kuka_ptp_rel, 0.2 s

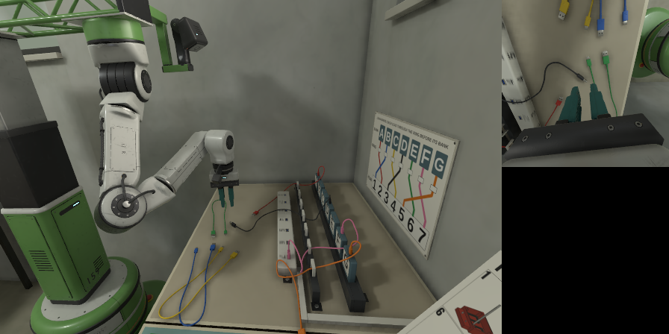R joints 83 45 -129 147 36 -110 -29, 579 31 106, 0 0 -100, -99 -15 0, 20. Torso joints 504. Base. Camera 751 -680 514, -10 93 -36, 99 9 -6

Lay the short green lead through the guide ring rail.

PTP_REL {A1 0.70, A2 -0.84, A3 -5.56, A4 -0.09, A5 -4.05, A6 0.93, A7 -2.76}
